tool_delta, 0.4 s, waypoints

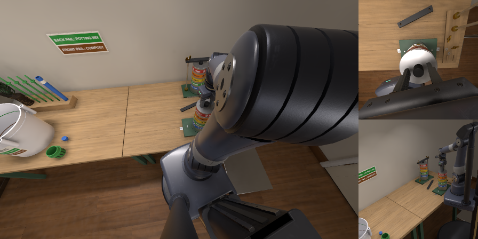R 139 489 366, 0 100 0, 93 0 38, 46. Base. Head -23 61. Camera 1555, 0 87 49, 100 0 0

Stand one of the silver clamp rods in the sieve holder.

R503510454
